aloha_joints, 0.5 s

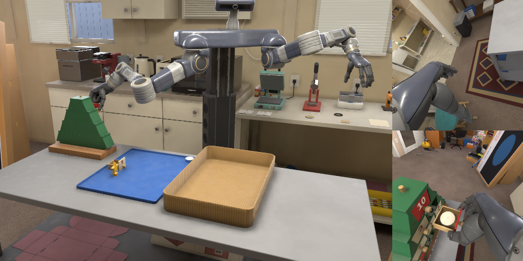R joints 74 71 84 97 -30 -80 -26, -119 -674 191, 36 -33 -87, -70 -72 -1, 31, tips 14 15 124, 15 77 125, 6 45 63, -10 43 56, -22 42 51. L joints 4 109 79 101 -75 -105 -101, 366 472 336, 0 0 -100, -100 0 0, 96, tips 15 12 123, 21 -106 124, 4 -106 125, -13 -107 122, -28 -104 102. Torso joints 621. Base. Camera 1631 -737 629, -90 31 -32, 32 95 0
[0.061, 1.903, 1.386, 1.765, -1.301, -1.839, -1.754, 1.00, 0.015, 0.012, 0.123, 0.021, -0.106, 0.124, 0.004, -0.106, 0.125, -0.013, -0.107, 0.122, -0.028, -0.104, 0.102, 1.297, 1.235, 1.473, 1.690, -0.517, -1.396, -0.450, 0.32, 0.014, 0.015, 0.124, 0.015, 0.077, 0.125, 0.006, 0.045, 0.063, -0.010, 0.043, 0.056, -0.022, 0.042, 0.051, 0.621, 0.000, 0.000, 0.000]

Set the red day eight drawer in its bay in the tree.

[0.061, 1.902, 1.387, 1.766, -1.299, -1.838, -1.756, 1.00, 0.015, 0.012, 0.123, 0.021, -0.106, 0.124, 0.004, -0.106, 0.125, -0.013, -0.107, 0.122, -0.028, -0.104, 0.102, 1.379, 1.242, 1.470, 1.532, -0.498, -1.360, -0.486, 0.16, 0.018, 0.050, 0.115, 0.019, 0.043, 0.115, 0.006, 0.045, 0.063, -0.010, 0.043, 0.056, -0.021, 0.042, 0.051, 0.622, 0.000, 0.000, 0.000]
